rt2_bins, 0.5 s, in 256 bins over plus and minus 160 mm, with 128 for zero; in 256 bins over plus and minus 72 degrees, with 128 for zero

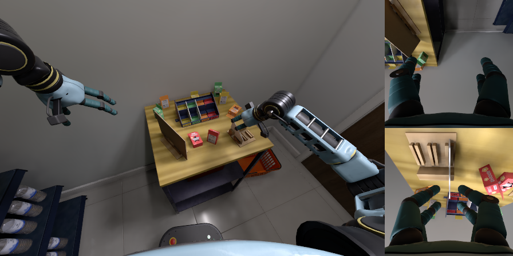R 522 -267 116, 48 14 -86, -35 93 -4, 32, tips 19 -24 131, 19 24 131, -19 24 131, -19 -24 131. L 461 270 292, 34 3 -94, -20 98 -4, 112, tips 19 66 131, 19 -66 131, -19 -66 131, -19 66 131. Base. Camera 130 -8 574, 64 -7 -77, -10 -99 0

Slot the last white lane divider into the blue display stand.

0 127 128 102 129 126 128 228 128 135 128 128 123 128 128 124 128 128 133 128 128 128 128 128 128 128 0 128 128 128 128 128 128 128 128 128 128 128 128 128 128 128
